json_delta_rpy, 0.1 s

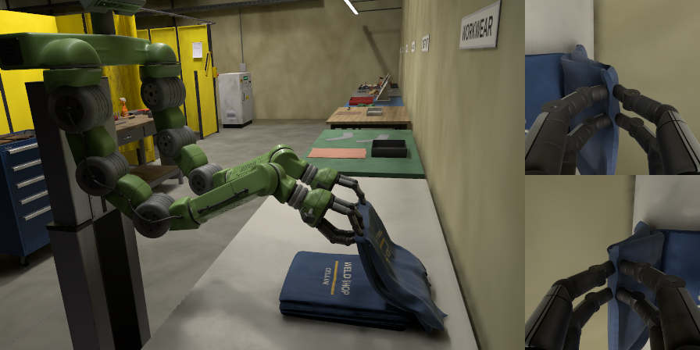R 740 -110 1044, 87 2 -49, -49 -1 -87, 0, tips 18 -2 146, 18 14 146, -18 11 147, -18 -6 146. L 736 86 1043, 87 1 -48, 48 1 87, 1, tips 20 6 146, 18 -12 146, -18 -8 145, -18 10 145. Base. Camera 780 -1009 1448, -28 92 -28, 96 27 -5

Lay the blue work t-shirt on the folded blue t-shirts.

{"right": {"position": {"x": -3.9, "y": 0.2, "z": -3.7}}, "left": {"position": {"x": -4.2, "y": 0.2, "z": -3.5}, "grip": 0.00}}
